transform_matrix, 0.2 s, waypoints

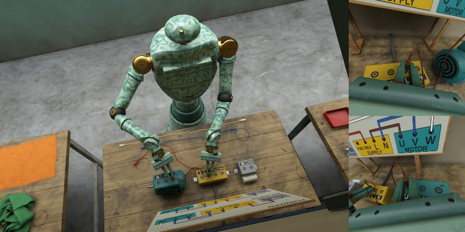R 649 -212 190, 84 30 -46, 33 -94 -1, 12. L 650 -5 93, 82 -31 -48, -36 -93 -1, 12. Base. Camera 923 -141 1320, -49 1 -87, 19 98 -9
right matrix: 0.440 0.329 0.835 0.649 0.142 -0.944 0.297 -0.212 0.886 -0.012 -0.463 0.190; gripper: 0.012
left matrix: 0.442 -0.355 0.824 0.650 -0.176 -0.935 -0.309 -0.005 0.880 -0.009 -0.476 0.093; gripper: 0.012
base: 0.000 0.000 0.000

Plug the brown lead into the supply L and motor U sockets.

right matrix: 0.442 0.329 0.835 0.649 0.142 -0.944 0.296 -0.211 0.886 -0.012 -0.464 0.183; gripper: 0.000
left matrix: 0.443 -0.355 0.823 0.651 -0.177 -0.935 -0.308 -0.005 0.879 -0.009 -0.477 0.086; gripper: 0.000
